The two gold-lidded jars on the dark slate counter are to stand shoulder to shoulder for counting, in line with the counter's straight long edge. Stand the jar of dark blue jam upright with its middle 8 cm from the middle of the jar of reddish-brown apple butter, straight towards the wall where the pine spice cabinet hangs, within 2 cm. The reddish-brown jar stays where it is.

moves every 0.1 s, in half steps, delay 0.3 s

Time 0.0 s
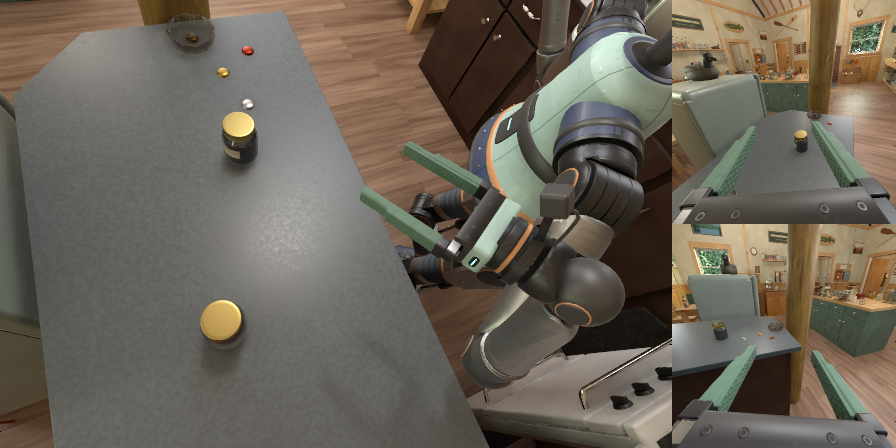C565 R590624473402517497499509600080e680671444 L524592306423517562563502578080e585651258

hold
L497504503497496497500
L492508506489488494500
L489514509483480490500
L487516510479476487500
L485518511476474484500
L485518511476472484500
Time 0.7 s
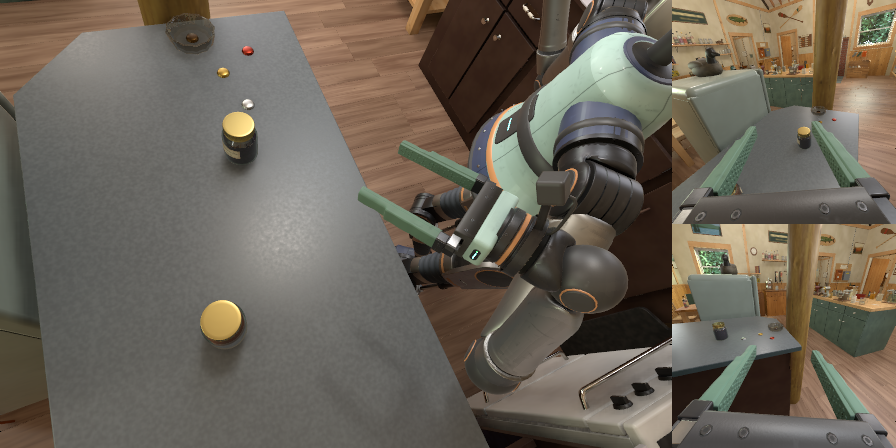C565 R590624473402517497499509600080e680671444 L523593307420523556558504581080e584648256

L485516511478472485500
L487516510478474485500
L487516510477474486500
L489516509477474486500
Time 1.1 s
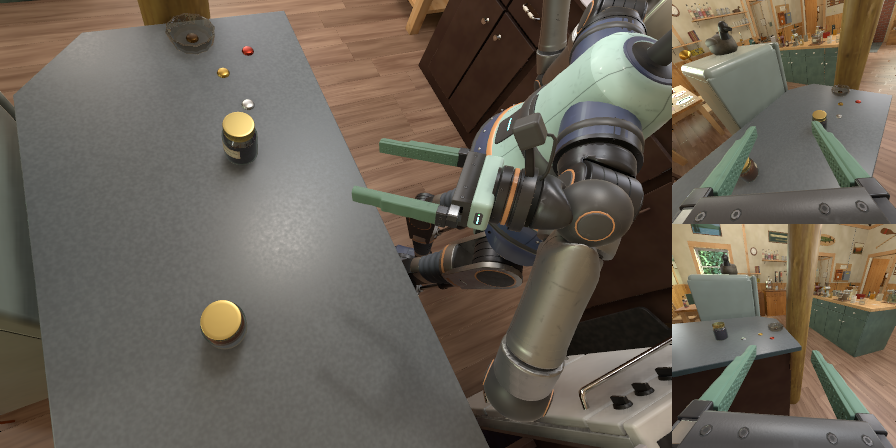C565 R590624473402517497499509600080e680671444 L520597310415540534542514590080e582632248

L489516509476474484500
L489514509478472484500
L489514509477472486500
L491512510477474486500
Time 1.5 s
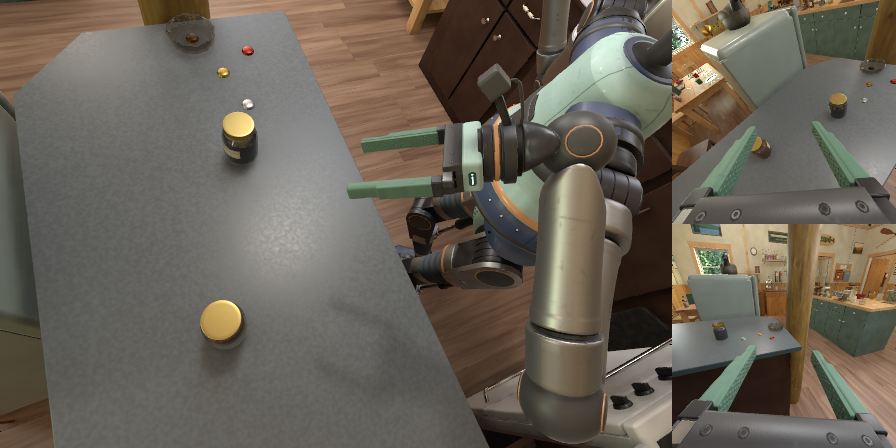C565 R590624473402517497499509600080e680671444 L517600312415552509526526593080e578607245

L491512510478474485500
L491512510478474485500
L491512510476474484500e479418581
L491510510476474484500e479428588
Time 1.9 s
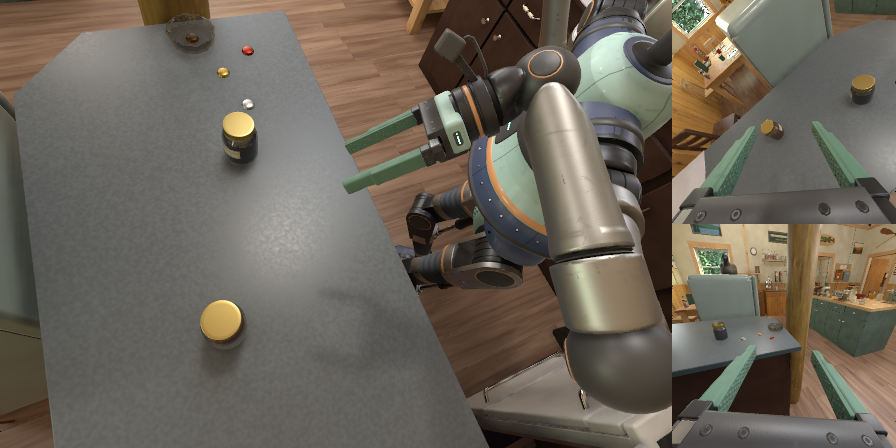C565 R590624473402517497499509600080e680671444 L515603314423561482510540591080e573579253

L493510510477474486500
L494510511477474486500
L493508510479478487500
L493506510484482489500e474494560
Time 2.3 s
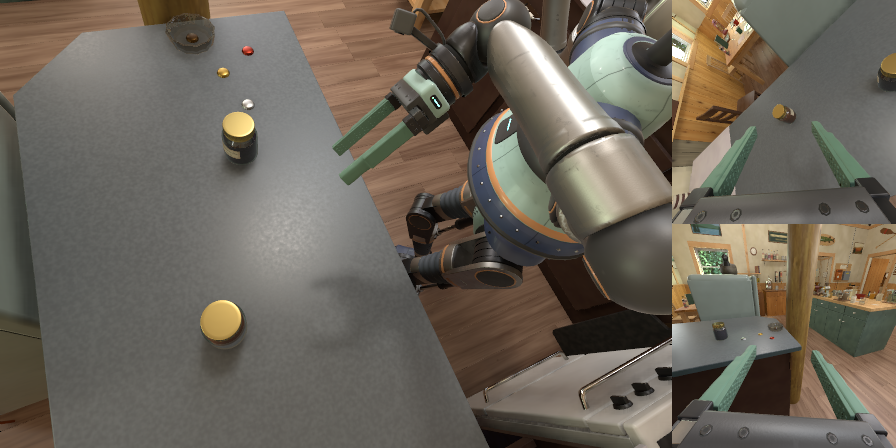C565 R590624473402517497499509600080e680671444 L513605317436563456497555583080e568560271

L496504506490488493500e478504534
hold
hold
L499502503
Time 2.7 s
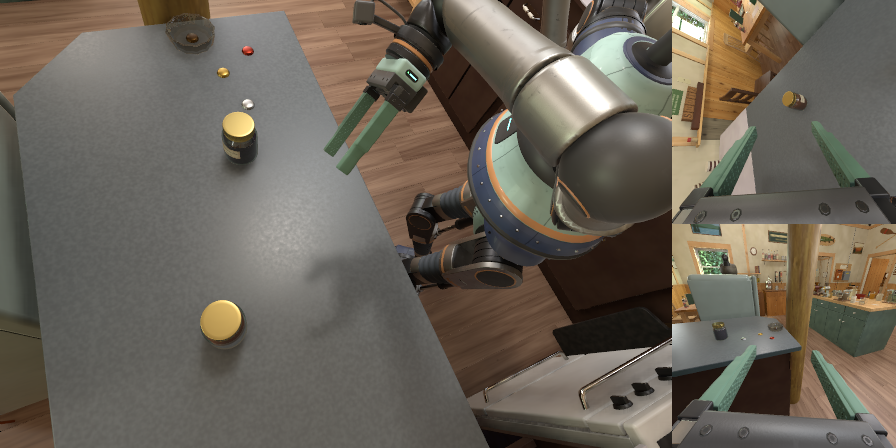C565 R590624473402517497499509600080e680671444 L512607319450561438490567574080e562555288

L487512521506506499500
L472522541514512498500
L462532558523516497500
L456540569527518497500
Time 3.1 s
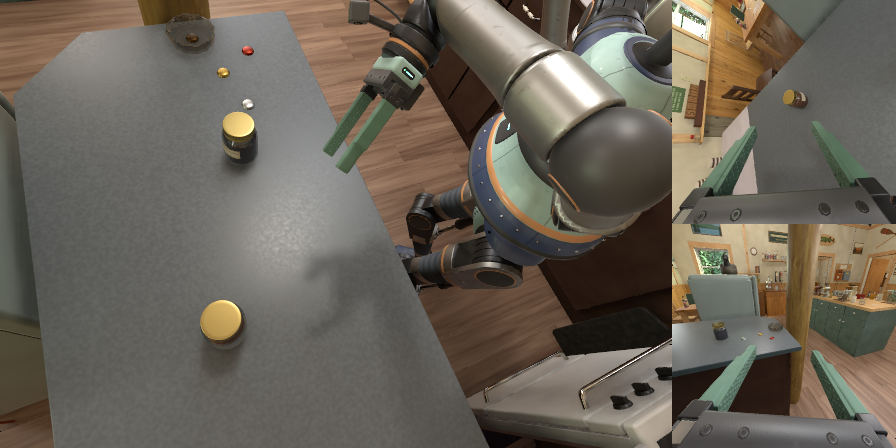C565 R590624473402517497499509600080e680671444 L511608320451561438490567574080e560556290

L453542573530520498500e471530504
L451544574530522498500e462548497
L452546571530520498500e463550496
L452546571530520498500
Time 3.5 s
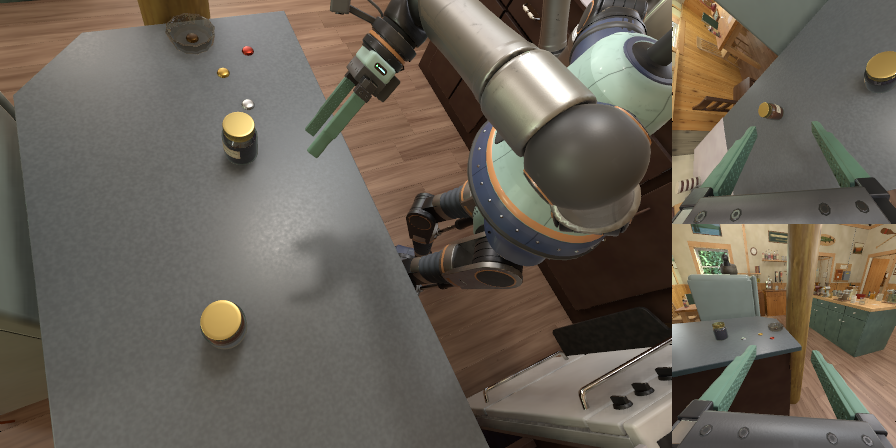C565 R590624473402517497499509600080e680671444 L504614330447570452500556583080e557558292

L454546570530520498500
L455548568530522498500
L455552566530522498500
L456554563530520498500
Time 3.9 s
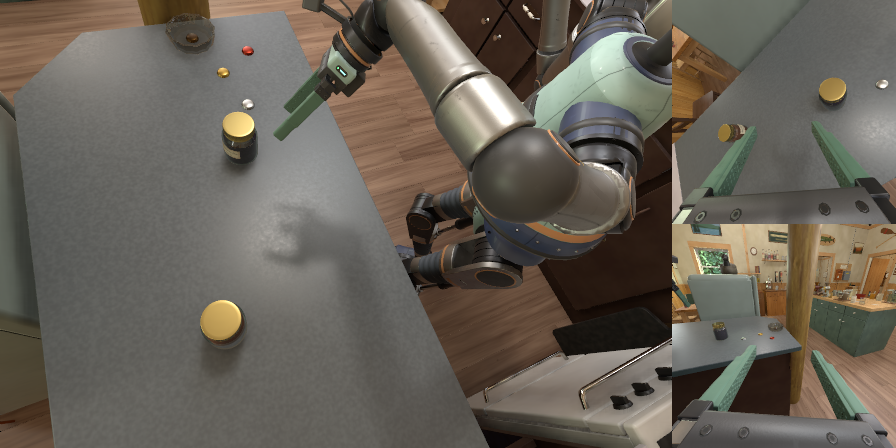C565 R590624473402517497499509600080e680671444 L492625348442579480516534593080e550567292

L460554554528518499500
L465554544525518498500
L472546530522514499500e490528493
L481534517515510500500e495518493
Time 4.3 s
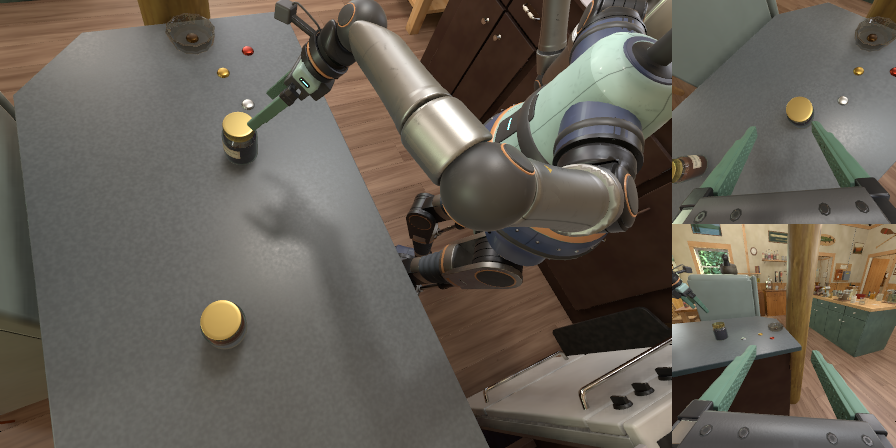C565 R590624473402517497499509600080e680671444 L483636362443582506530514594080e545575293

L491518508509506500500
L497508503
hold
L500500500
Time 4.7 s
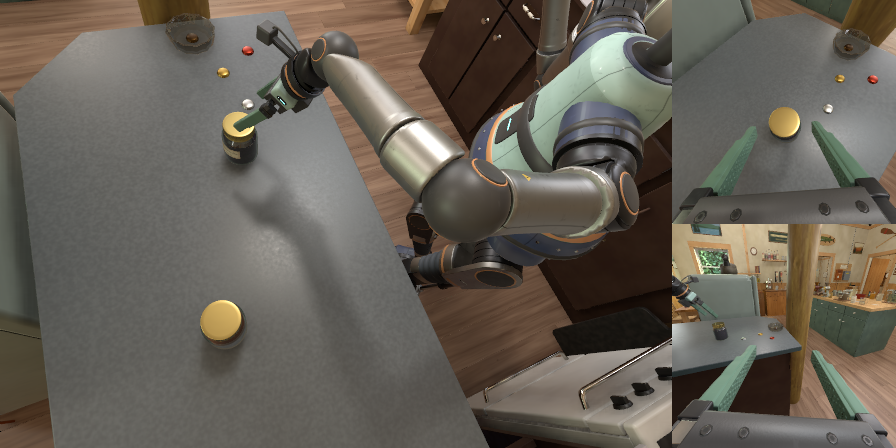C565 R590624473402517497499509600080e680671444 L477645368445580522539501592080e543581293

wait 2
L491514495500506500500e501500497
L483526492501512502500e499502498
L480538498502514504500e496512500
L482546508503514503500e490524507
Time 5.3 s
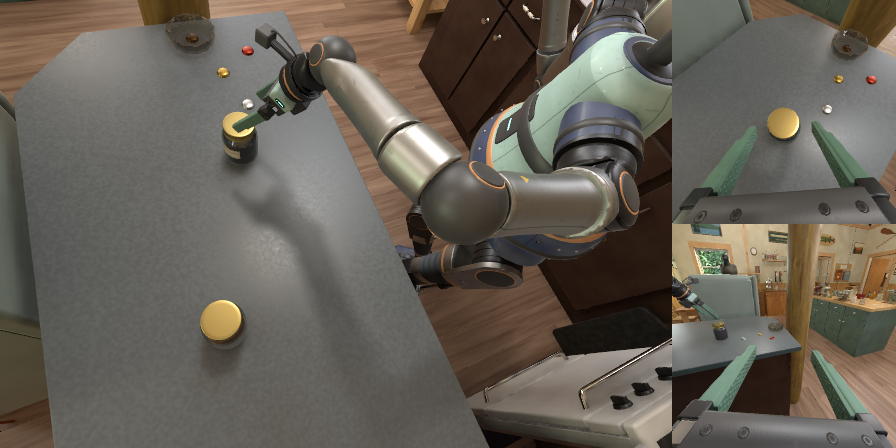C565 R590624473402517497499509600080e680671444 L477646368445580523539500592080e542582292

L480552515503516501500e491514519
L480550515501516502500e491504530
L486538513502512504500e495496528
L492526508501508502460e496498521
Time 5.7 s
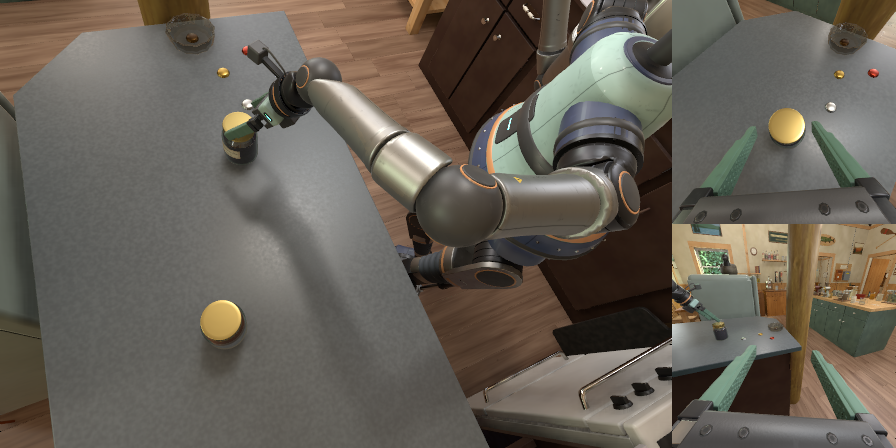C565 R590624473402517497499509600080e680671444 L473654368446579529548500588080e541585293

L495512502501504502460e499498512
L496506502500502500460e500498504
L498500501500500500460
L500500500500500500490
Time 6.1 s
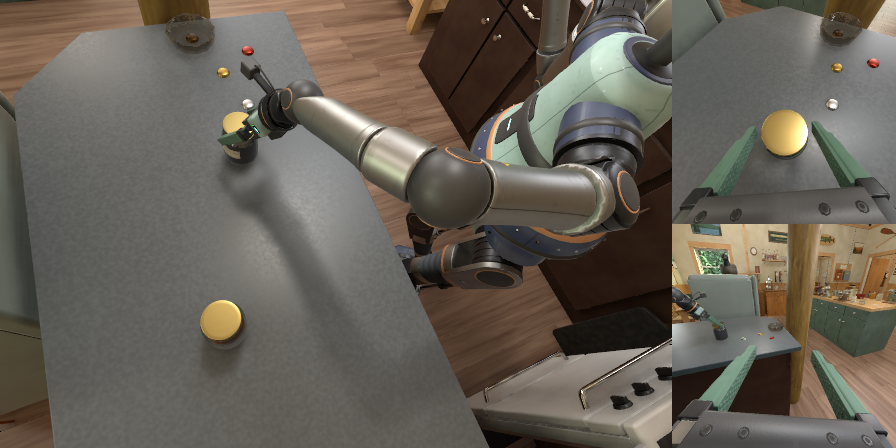C565 R590624473402517497499509600080e680671444 L470662371448578535556500583077e540585298

L500500500500500500490
L500500500500500500490
hold
hold
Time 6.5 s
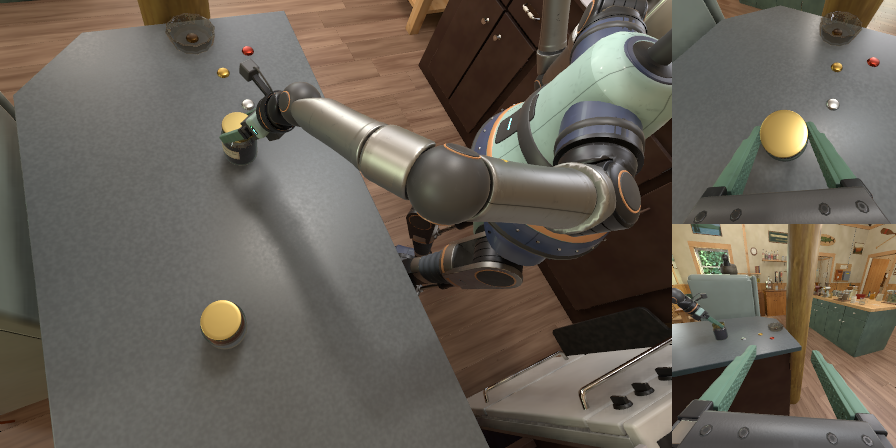C565 R590624473402517497499509600080e680671444 L470663371448578536557500582062e540585299

hold
L500482500
L500464500
L499446503
L503446501
L500462500
L500484500
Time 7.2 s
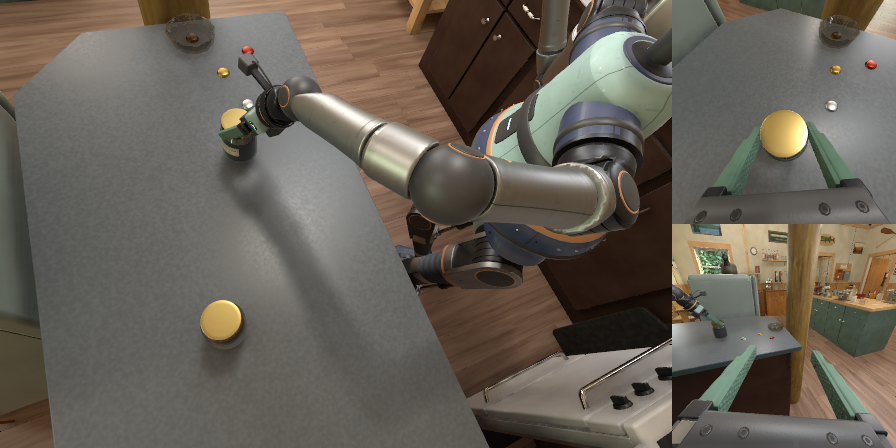C565 R590624473402517497499509600080e680671444 L470659371449578535557500582062e541583298

hold
hold
L508496479500498500500
L518494455
L526494430501496502500
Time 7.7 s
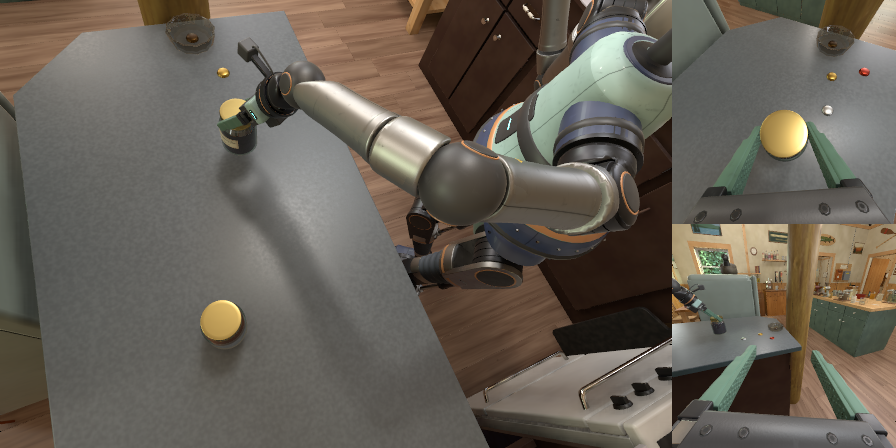C565 R590624473402517497499509600080e680671444 L470653371449578536557500582062e542580297

L533494416501494502500e530498419
L535496406500494500500e539506409
L535496402
L537496401500496500500
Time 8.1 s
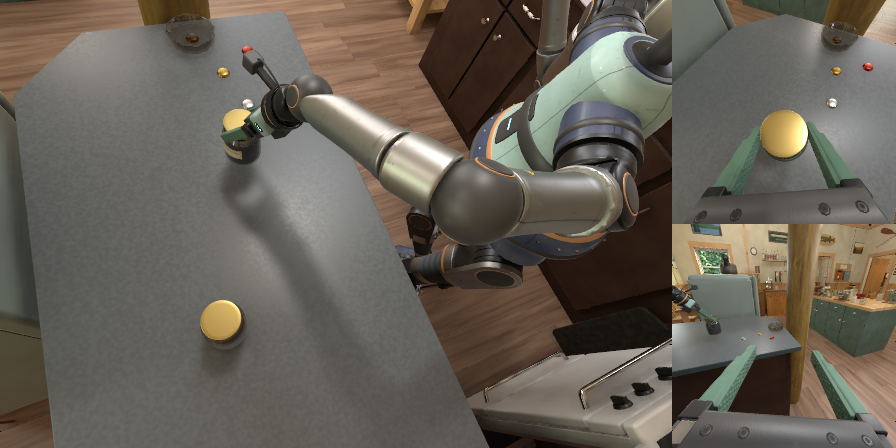C565 R590624473402517497499509600080e680671444 L473653362447578535555500583062e545578289

L538496398500494500500
L539496400500494500500
L538496398500494500500
L535496402500496500500
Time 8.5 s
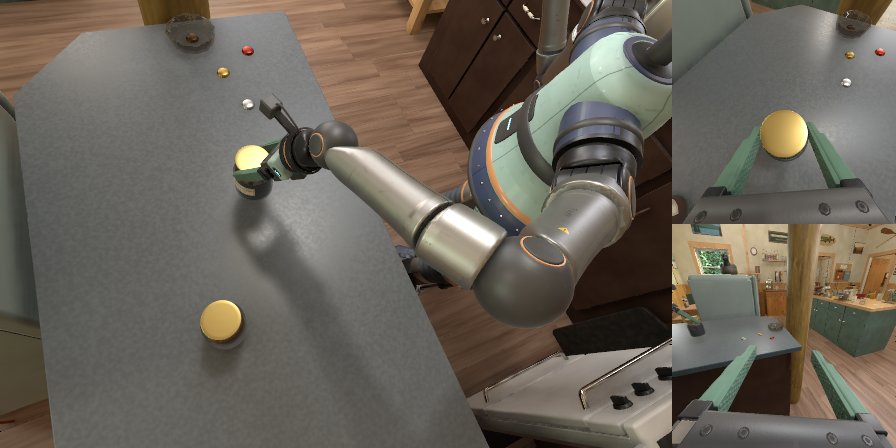C565 R590624473402517497498509600080e680671444 L481652341446578533552500585062e555581269

L533496405500496500500
L534498404500496500500e578660459
L533498400501496502500
L532500394498494501500
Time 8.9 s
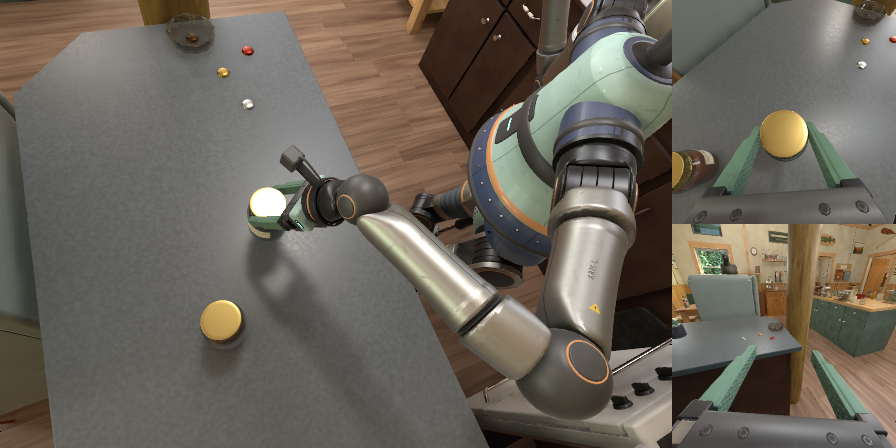C565 R590624473402517497498509600080e680671444 L489652319445578530548500588062e571596249

L530500393498494501500
L526500390498494501500
L520500391500494500500
L510502389500494500500
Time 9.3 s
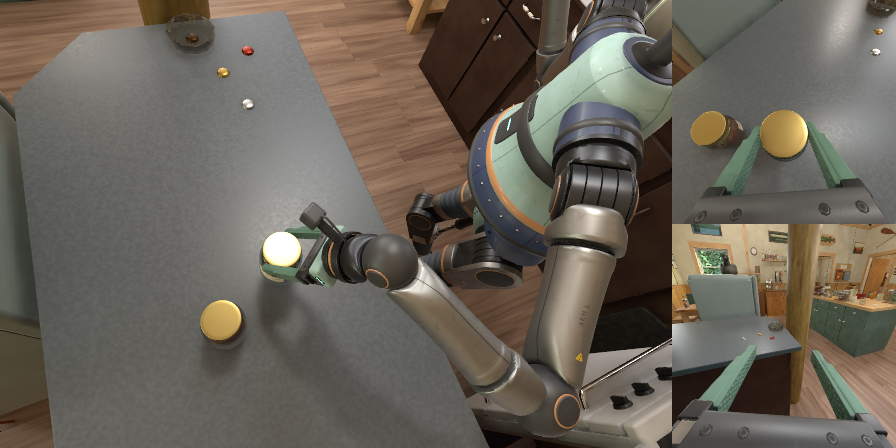C565 R590624473402517497498509600080e680671444 L496652298444578529545499589062e587628244

L499504393498494501500
L479506398498494501500e500490496
L455506408500494500500
L437508427
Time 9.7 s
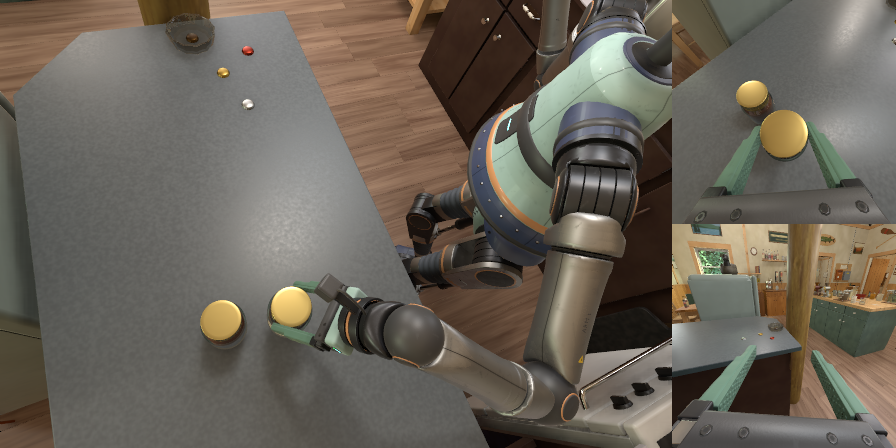C565 R590624473402517497498509600080e680671444 L500653274443577526541499591062e597639246

L430508450498496501500
L439504470498496501500
L454500485499496503500
L475498493
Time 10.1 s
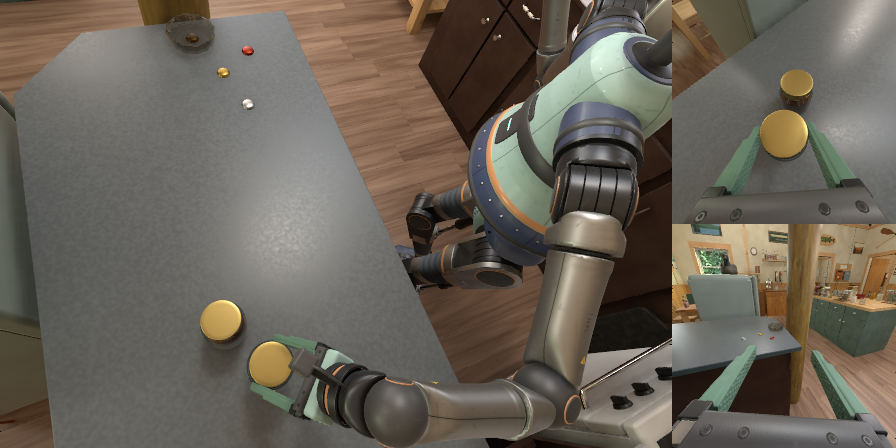C565 R590624473402517497499509600080e680671444 L492655255442578524538499593062e593634245

L489496496
hold
L499496503
hold
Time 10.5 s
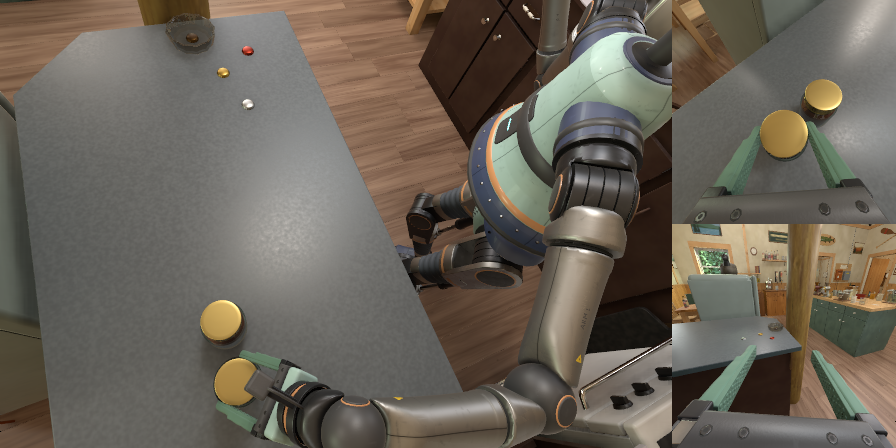C565 R590624473402517497499509600080e680671444 L482657250441578522535500594062e586628245

hold
hold
hold
hold
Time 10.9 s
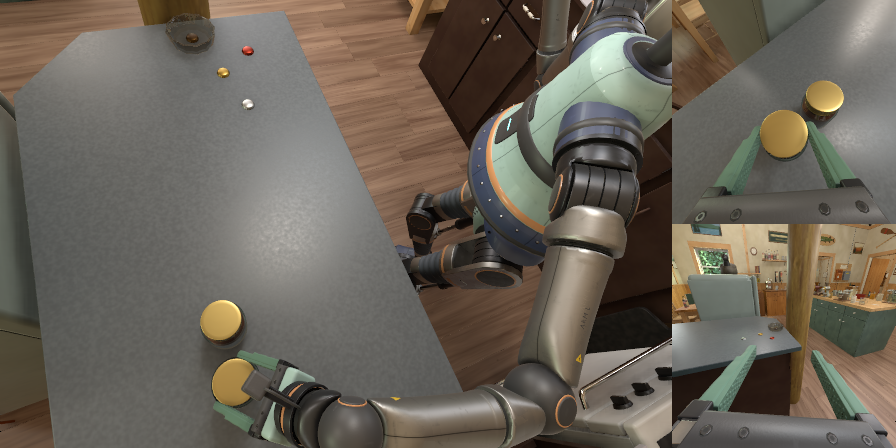C565 R590624473402517497499509600080e680671444 L481657250441578522535500594062e586627245

L502494499
hold
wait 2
L499510512
L498522520
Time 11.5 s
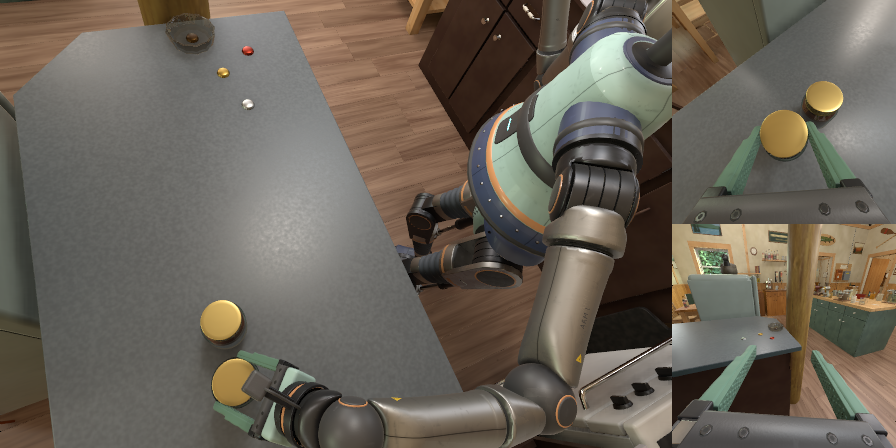C565 R590624473402517497499509600080e680671444 L481656250441577522535500594062e586627245

L499526518
L500524511
L500516504
L499508503500500500500
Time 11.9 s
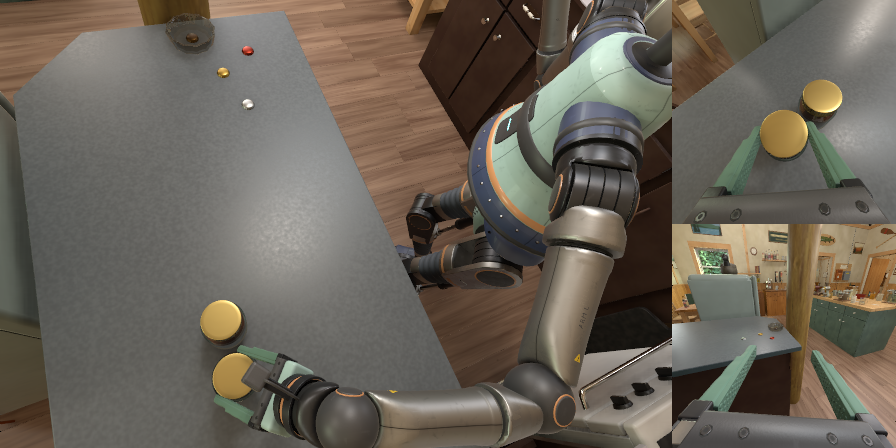C565 R590624473402517497499509600080e680671444 L481660253441577522535500594062e586628245

L500502500
hold
hold
L502502499499500498510
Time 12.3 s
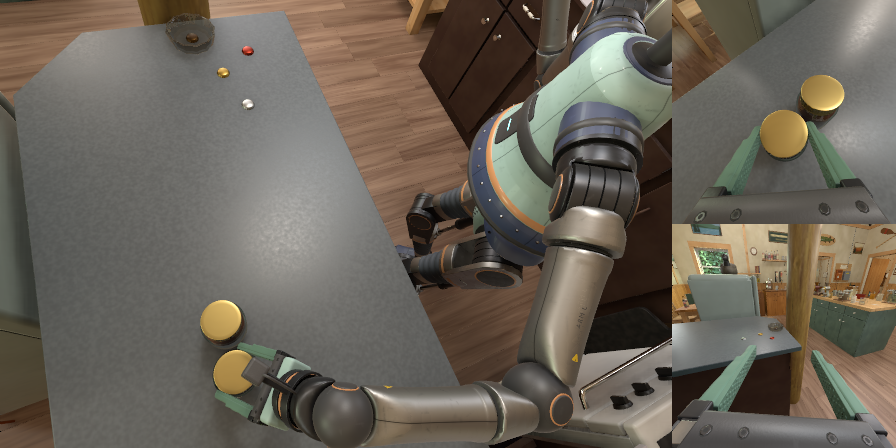C565 R590624473402517497499509600080e680671444 L480663254441578522535500594062e586629245

hold
L500502500500500500500
L500502500
L502490499
L503468501
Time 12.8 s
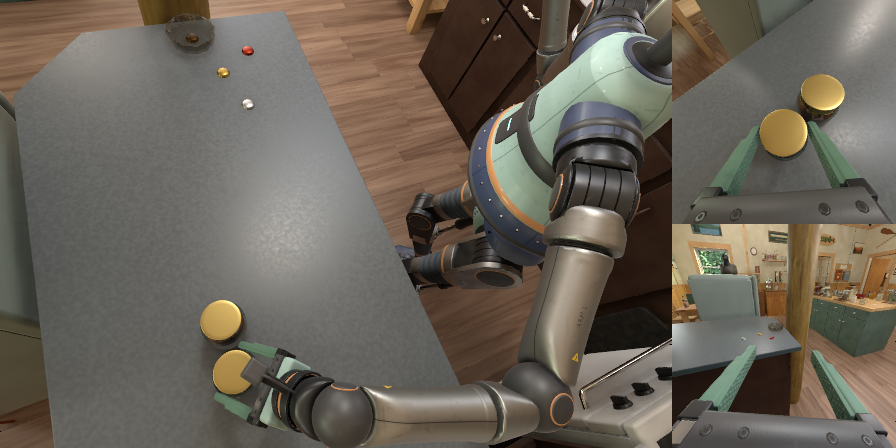C565 R590624473402517497499509600080e680671444 L481663254441578522535500594072e586629245

L508442499
L515420494
L522412490500500500507
L526412491
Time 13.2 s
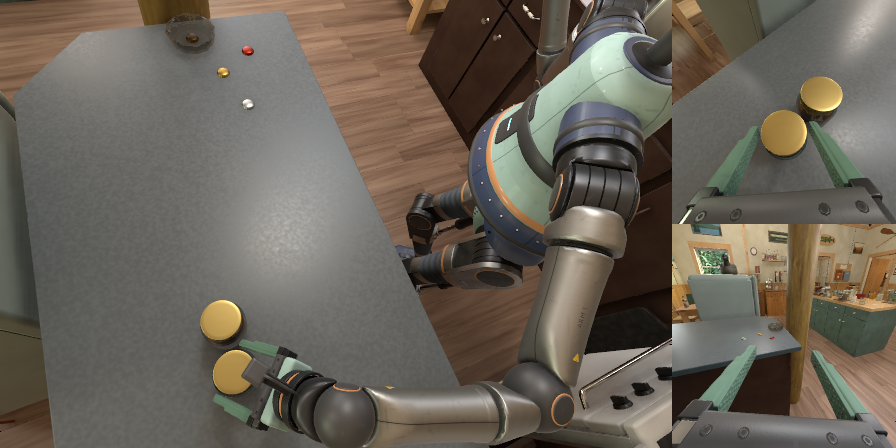C565 R590624473402517497499509600080e680671444 L481661254441578522535500594072e586628245

L526420491
L523438492
L516460493
hold
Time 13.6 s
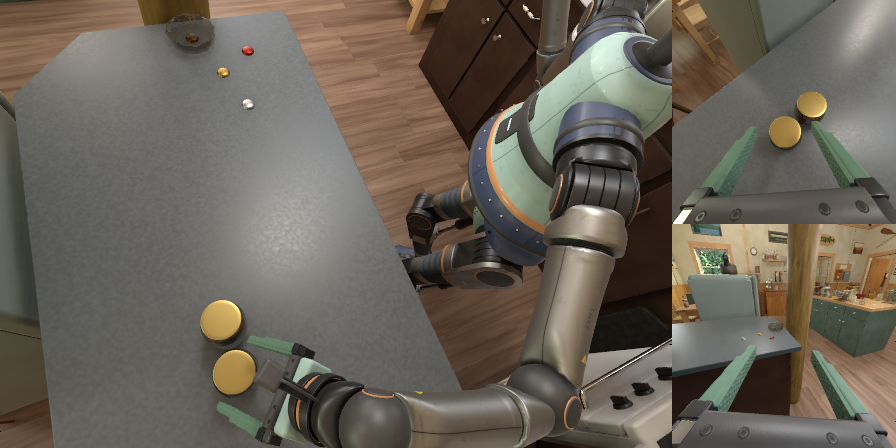C565 R590624473402517497499509600080e680671444 L485642252441577522535500594079e586625244

L502496499
L500500500
hold
hold
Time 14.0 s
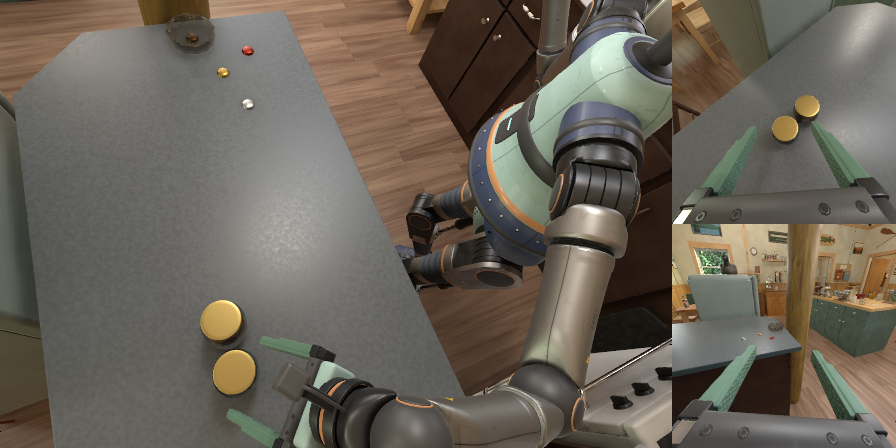C565 R590624473402517497499509600080e680671444 L489633251441577522535500594079e585624244

hold
L498502501
hold
hold
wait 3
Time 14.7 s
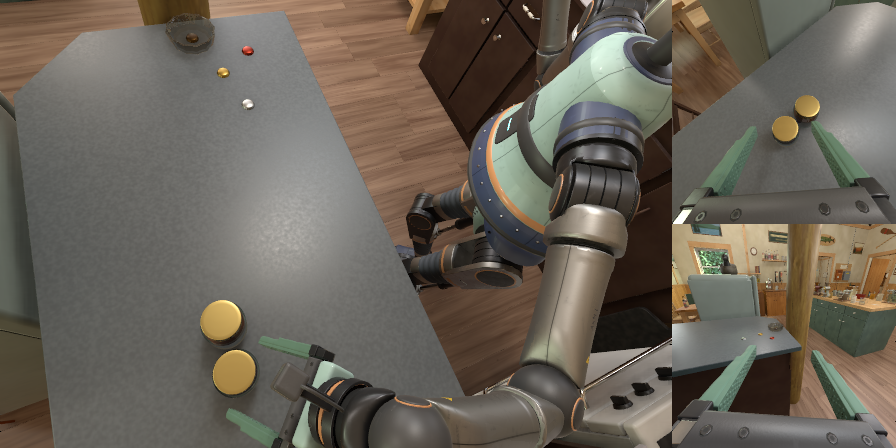C565 R590624473402517497499509600080e680671444 L489633251441578522535500594079e585624244

hold
hold
hold
hold
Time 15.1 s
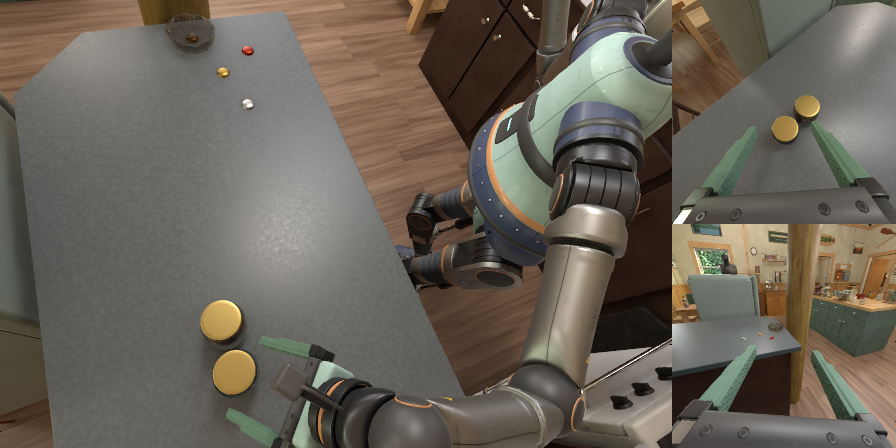C565 R590624473402517497499509600080e680671444 L489633251441578522535500594079e585624244

hold
hold
hold
hold
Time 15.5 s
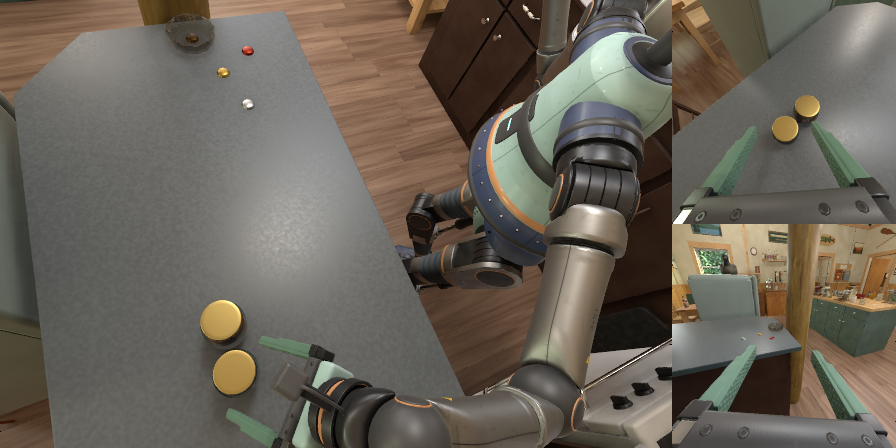C565 R590624473402517497499509600080e680671444 L489633251441578522535500594079e585624244

done
